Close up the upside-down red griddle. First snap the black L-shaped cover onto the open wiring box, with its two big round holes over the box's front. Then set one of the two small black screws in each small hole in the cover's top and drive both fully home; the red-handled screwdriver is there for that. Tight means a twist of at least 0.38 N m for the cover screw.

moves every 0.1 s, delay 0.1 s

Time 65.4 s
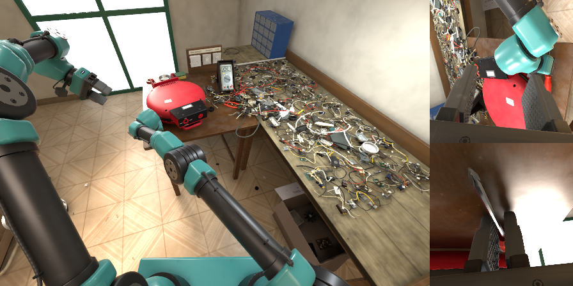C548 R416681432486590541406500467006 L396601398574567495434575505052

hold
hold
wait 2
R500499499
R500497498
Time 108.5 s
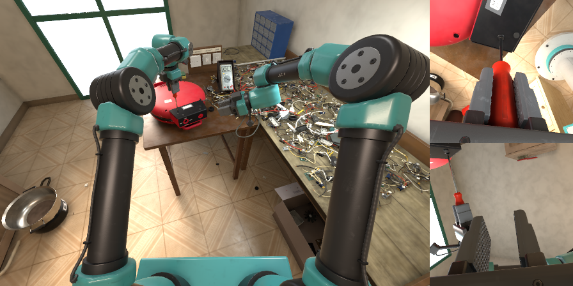C548 R505614400408537507493501400030 L451619439500600501570500429021

hold
hold
L500512501499501500500
L500514500500513500500
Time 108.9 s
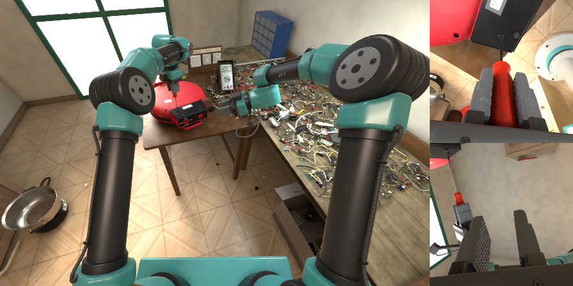C548 R505614400408537507493501400030 L451619439500600500570500429021

L500515500500527500500
L500516500500535500500
L501516499500537501500
L501516500500537501500
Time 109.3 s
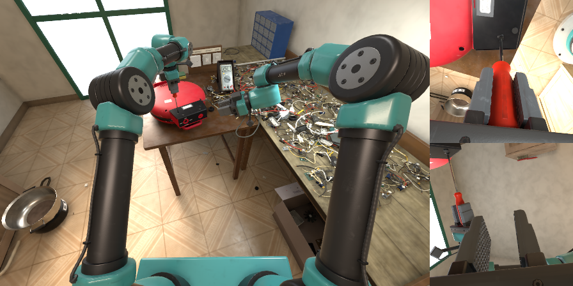C548 R505614400408537507493501400030 L451619439501600501537500407021

L501517499500537501500
L500517500500538500500
L500516500500537500500
L501516499500537501500
